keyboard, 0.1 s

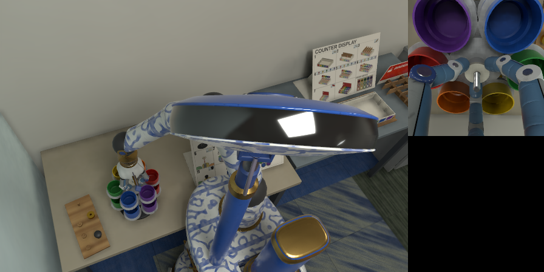R -178 1112 566, 1 100 0, -99 1 11, 25, tips 0 -18 147, 18 11 147, -21 12 147. Base. Camera 1298, 6 82 57, 100 -7 0

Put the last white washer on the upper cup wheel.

> x1 thumb 0 -2 1 index 2 2 1 middle -3 2 1
